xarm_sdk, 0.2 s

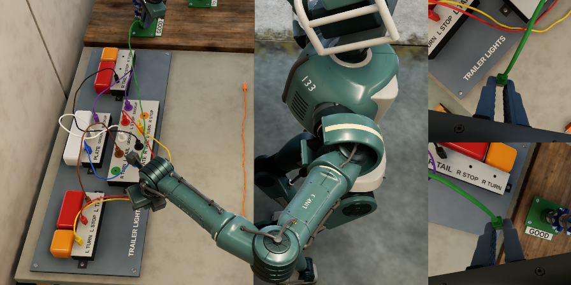R 593 -365 192, 31 -10 -95, 51 -82 25, 12. L 500 281 168, 20 -15 -97, -86 -50 -10, 12. Base. Camera 314 802 1214, 2 -56 -83, -100 -5 0
right.set_servo_cartesian([592.7, -364.5, 192.5, 165.3, -11.7, 35.1])
right.set_gripper_position(91)
left.set_servo_cartesian([499.5, 281.1, 167.8, -173.9, -13.4, -61.0])
left.set_gripper_position(91)
base.move(0.0, 0.0, 0.0)

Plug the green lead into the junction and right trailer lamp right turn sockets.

right.set_servo_cartesian([620.2, -359.6, 188.1, 168.1, -20.1, 28.7])
right.set_gripper_position(0)
left.set_servo_cartesian([531.7, 240.2, 161.1, -174.8, -21.5, -58.0])
left.set_gripper_position(0)
